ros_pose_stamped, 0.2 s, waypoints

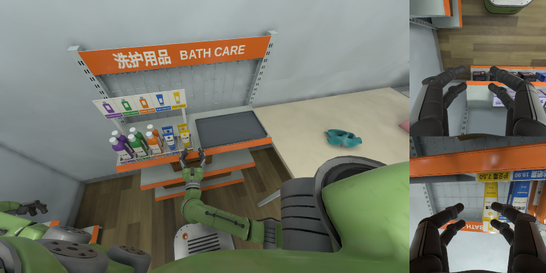R 444 -29 84, 99 -16 -6, 16 99 1, 49, tips 18 -32 146, 18 33 146, -18 33 146, -18 -33 146. L 285 596 76, 0 0 -100, -100 0 0, 42, tips 19 29 146, 18 -29 147, -18 -29 146, -18 29 147. Base. Camera 103 -14 672, 58 -13 -80, -21 -98 0
right_pose: {position: {x: 0.4444, y: -0.0286, z: 0.0842}, orientation: {x: 0.062, y: 0.724, z: -0.050, w: 0.685}}
right_gripper: {position: 0.0490}
right_thumb: {thumb_x: 0.0182, thumb_y: -0.0324, thumb_z: 0.1461}
right_index: {index_x: 0.0184, index_y: 0.0326, index_z: 0.1462}
right_middle: {middle_x: -0.0184, middle_y: 0.0330, middle_z: 0.1459}
right_ring: {ring_x: -0.0184, ring_y: -0.0331, ring_z: 0.1462}
left_pose: {position: {x: 0.2852, y: 0.5960, z: 0.0758}, orientation: {x: 0.705, y: -0.709, z: 0.002, w: 0.000}}
left_gripper: {position: 0.0425}
left_thumb: {thumb_x: 0.0189, thumb_y: 0.0290, thumb_z: 0.1464}
left_index: {index_x: 0.0184, index_y: -0.0295, index_z: 0.1467}
left_middle: {middle_x: -0.0184, middle_y: -0.0289, middle_z: 0.1465}
left_ring: {ring_x: -0.0184, ring_y: 0.0292, ring_z: 0.1466}
base: {forward: 0.0000, left: 0.0000, turn_left: 0.000}

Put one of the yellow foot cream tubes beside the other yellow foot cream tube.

right_pose: {position: {x: 0.4294, y: -0.0423, z: 0.0931}, orientation: {x: 0.064, y: 0.722, z: -0.052, w: 0.687}}
right_thumb: {thumb_x: 0.0181, thumb_y: -0.0320, thumb_z: 0.1461}
right_index: {index_x: 0.0184, index_y: 0.0325, index_z: 0.1462}
right_middle: {middle_x: -0.0184, middle_y: 0.0329, middle_z: 0.1460}
right_ring: {ring_x: -0.0184, ring_y: -0.0329, ring_z: 0.1462}
left_pose: {position: {x: 0.2852, y: 0.5958, z: 0.0760}, orientation: {x: 0.705, y: -0.709, z: 0.002, w: 0.000}}
left_thumb: {thumb_x: 0.0189, thumb_y: 0.0288, thumb_z: 0.1464}
left_index: {index_x: 0.0184, index_y: -0.0301, index_z: 0.1467}
left_middle: {middle_x: -0.0184, middle_y: -0.0287, middle_z: 0.1464}
left_ring: {ring_x: -0.0184, ring_y: 0.0291, ring_z: 0.1465}
base: {forward: 0.0000, left: -0.0002, turn_left: 0.000}
